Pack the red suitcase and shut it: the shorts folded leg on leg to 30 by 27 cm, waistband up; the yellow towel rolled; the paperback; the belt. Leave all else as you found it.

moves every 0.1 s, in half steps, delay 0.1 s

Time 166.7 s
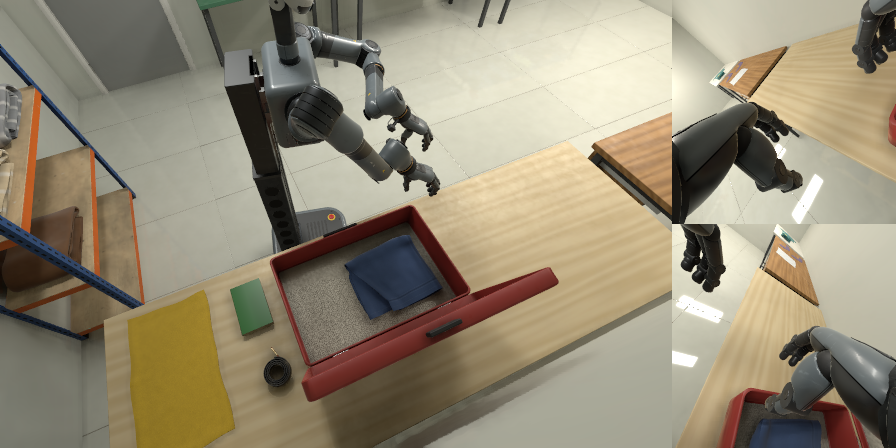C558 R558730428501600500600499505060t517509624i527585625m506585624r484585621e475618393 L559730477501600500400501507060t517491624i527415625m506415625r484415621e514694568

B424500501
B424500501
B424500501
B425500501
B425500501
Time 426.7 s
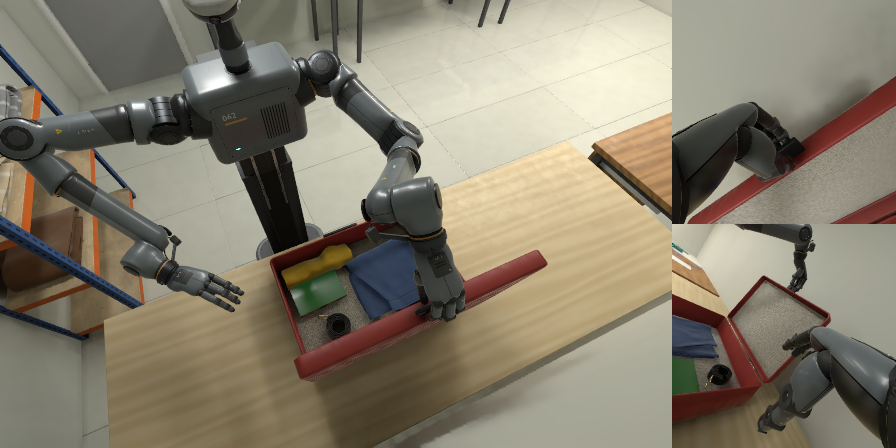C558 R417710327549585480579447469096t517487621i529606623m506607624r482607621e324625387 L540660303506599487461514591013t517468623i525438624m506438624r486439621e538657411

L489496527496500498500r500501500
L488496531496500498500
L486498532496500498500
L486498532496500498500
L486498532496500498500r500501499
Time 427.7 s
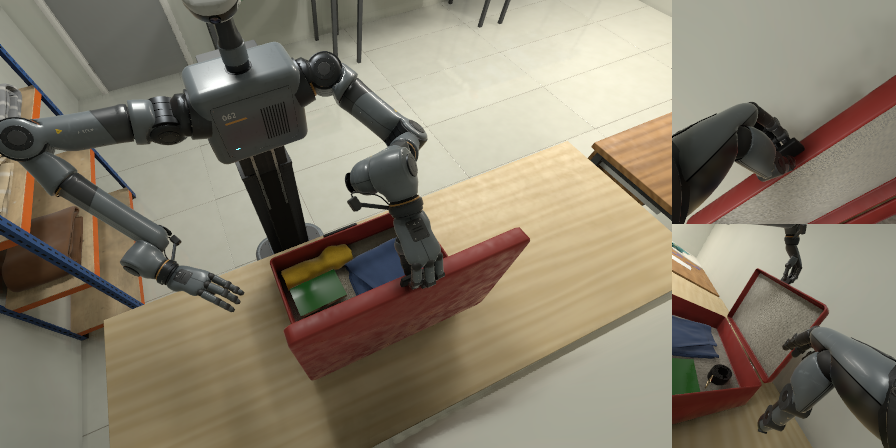C558 R417710327549585480579447469096t517487621i529606623m506607624r482607621e324625387 L533659319509597479462523590013t517468623i525438624m506438624r486439621e545667423

L488500531497500497500r500499500
L486502529496500498500r500499500
L485504531496500498500
L486504532496500498500
L486504532496500498500
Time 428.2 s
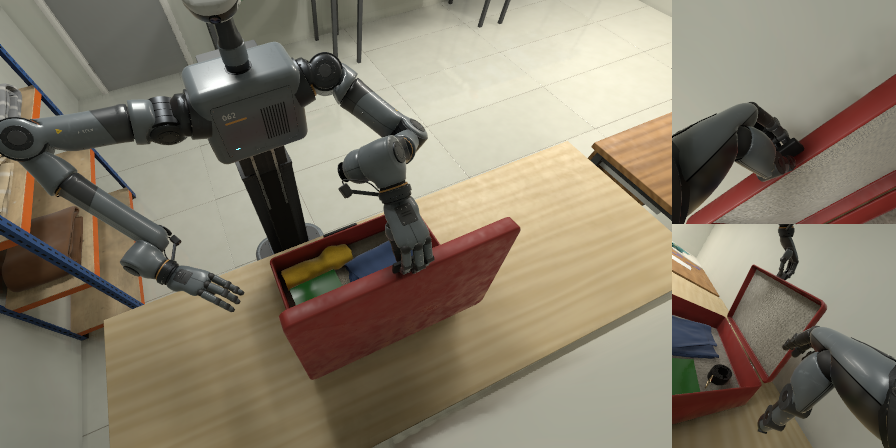C558 R417710327549585480579447469096t517487621i529606623m506607624r482607621e324625387 L529659328511596474462528588013t517468623i525438624m506438624r486438621e546671429

L488504531496500498500e509508524
L489504527497500497500
L491504522
L491504517499500499500
L494502511
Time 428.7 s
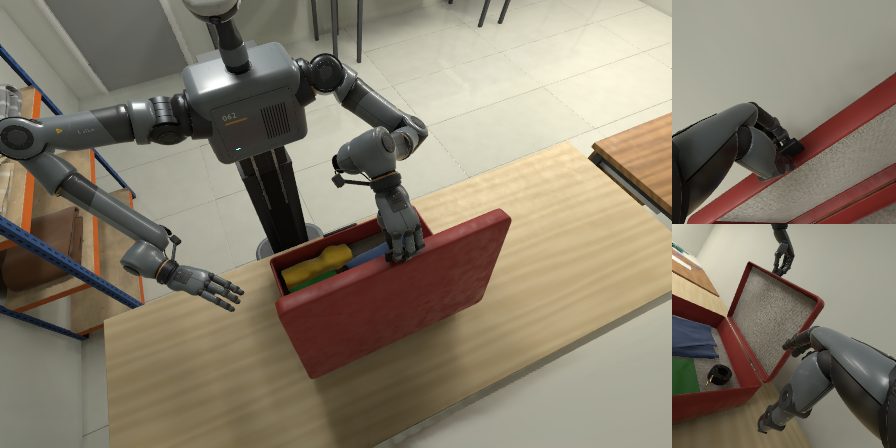C558 R417710327549585480579447469096t517487621i529606623m506607624r482607621e324625387 L527661334512595472463531588013t517468623i525438624m506438624r486438621e548673434

hold
hold
L501500501
hold
hold
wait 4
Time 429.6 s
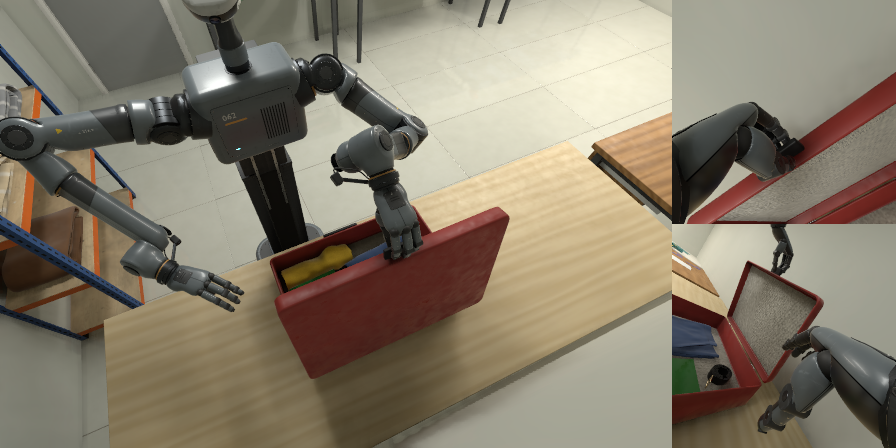C558 R417710327549585480579447469096t517487621i529606623m506607624r482607621e324625387 L527661334512595472463531588013t517468623i525439624m506439624r486438621e548674435

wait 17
L500500497 B499500500
L503500494 B497500500
L504498493 B496500500
L503498492 B495500500
L505500490 B494500500
L506500486 B492500500
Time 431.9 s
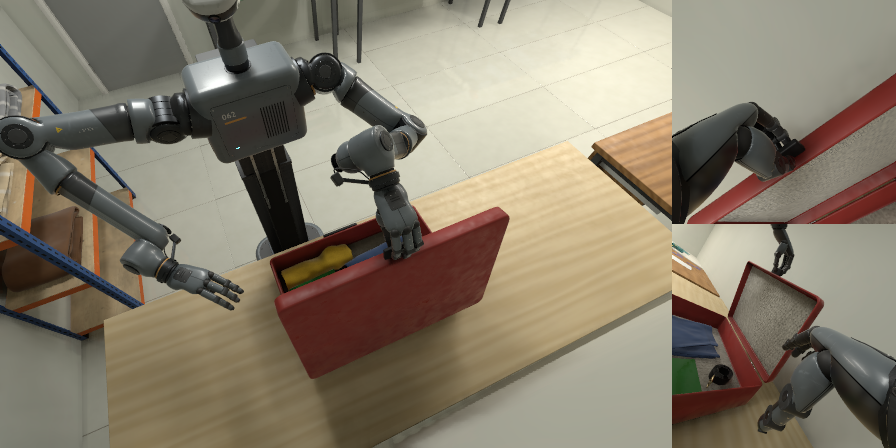C558 R416710329549585480579447469096t517487621i529606623m506607624r482607621e323625389 L527661334512595472463530588013t517468623i525439624m506439624r486438621e547673436

L507498485 B491500500
L506498483 B490500500
L508500482 B489500500
L510500479 B488500500
L512500478 B488500500
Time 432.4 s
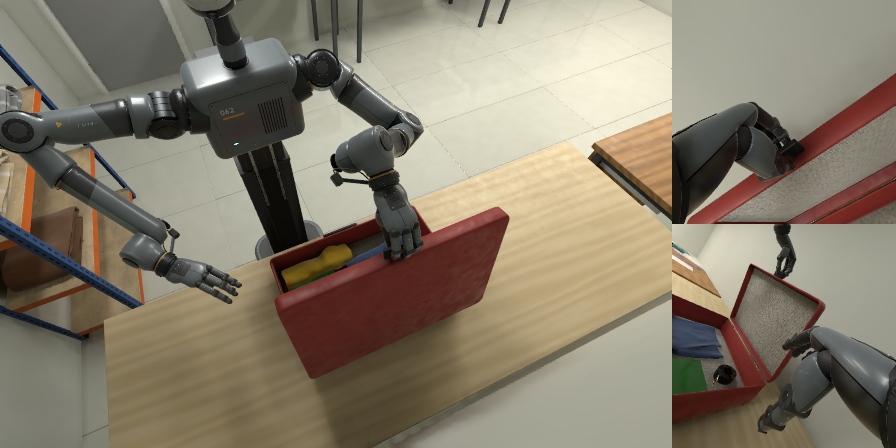C558 R414710334549585480579447469096t517487621i529606623m506607624r482607621e321625394 L527661334512595472463530588013t517468623i525439624m506439624r486438621e544672438

L511500476 B487500500
L511500473 B486500500
L512498472 B485500500
L512498472 B484500500
L512500472 B483500500
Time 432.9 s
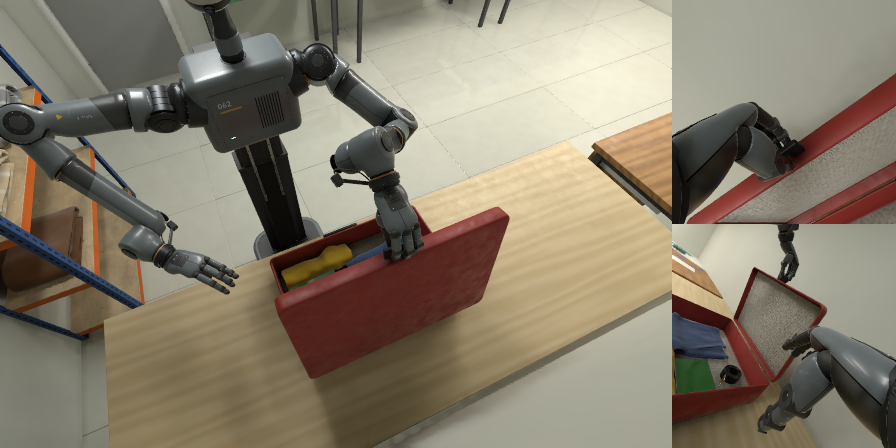C558 R411710340549585480579447469096t517487621i529606623m506607624r482607621e317625401 L527661333512595472463530588013t517468624i525439624m506439624r486438621e539670441

L512498472 B484500500
L514500471 B484500500
L516502468 B483500500
L515500466 B482500500
L514498471 B483500499
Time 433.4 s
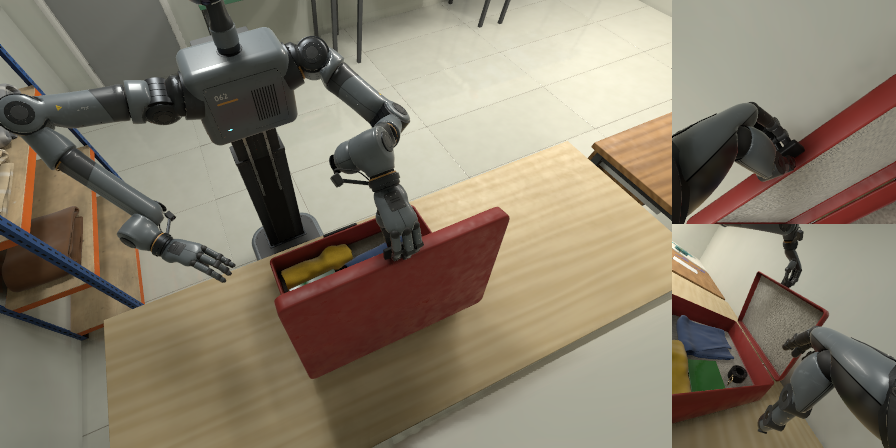C558 R407710349549585480579447469096t517487621i529606623m506607624r482607621e314625410 L527661333512595473463530588013t517468624i525439624m506439624r486438621e533667444

L512498472497500500500 B483500499
L514500471 B483500500
L514500468 B483500500
L515500469 B484500500
L514500471 B484500500
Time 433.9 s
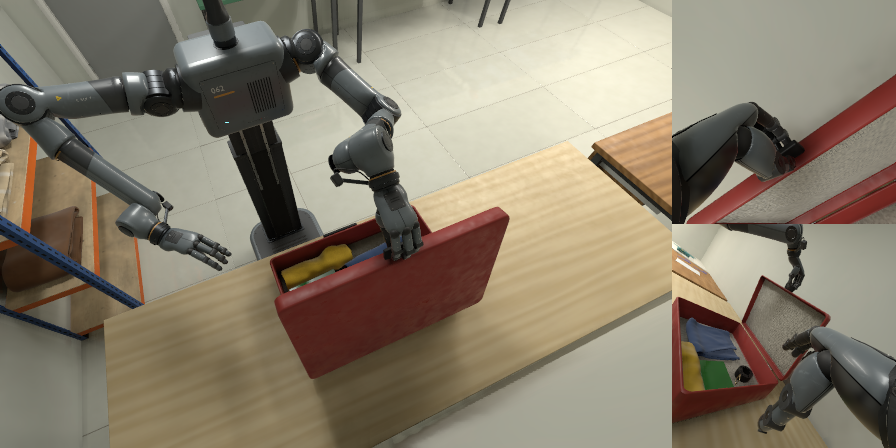C558 R403710357549585480579447469096t517487621i529606623m506607624r482607621e310625418 L527661333512595472463531588013t517468624i525439624m506439624r486438621e527664447

L513500473 B485500500
L513498473 B485500500
L512500475 B486500500
L509500475e493484487 B487500500
L509500478 B488500500
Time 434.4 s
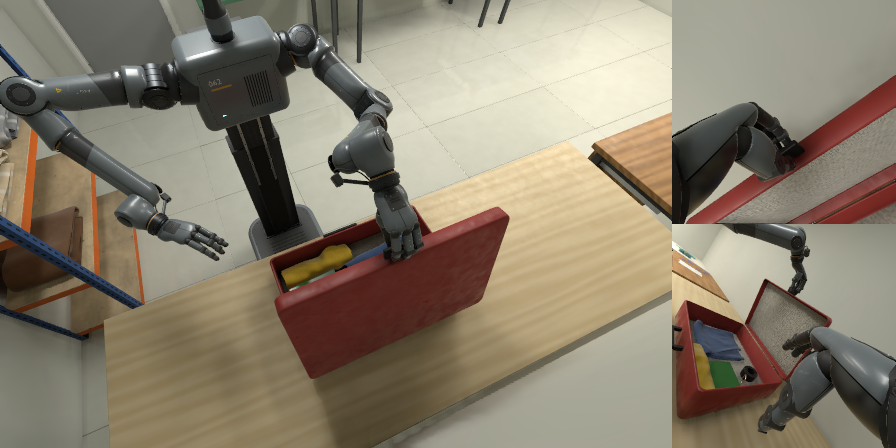C558 R400710364549585480579447469096t517487621i529606623m506607624r482607621e307625425 L527661333512595472463531588013t517468624i525439624m506439624r486438621e521661450

L510500479 B489500500
L509500480 B490500500
L508500482 B491500500
L507500485 B492500500
L506500489 B493500500
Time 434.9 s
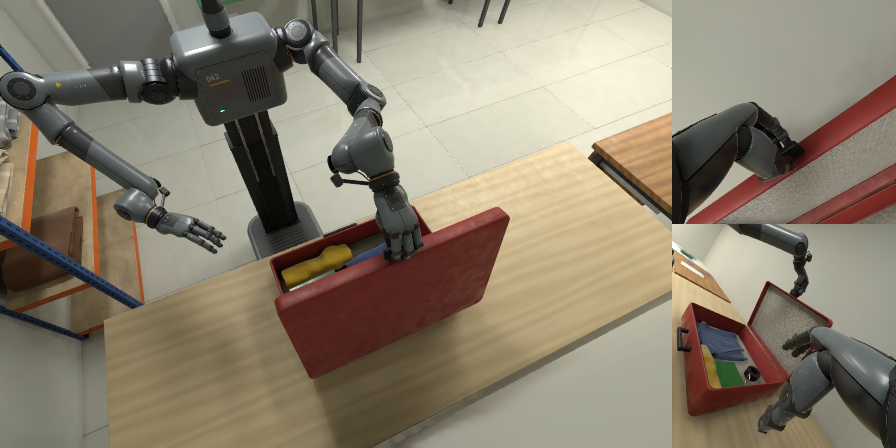C558 R398710369549585480579447469096t517487621i529606623m506607624r482607621e304625430 L527661333512595472463531588013t517468624i525439624m506439624r486438621e517658451

L505500490 B494500500
L504500493 B495500500
L503500494 B497500500
L502500496 B498500500
hold
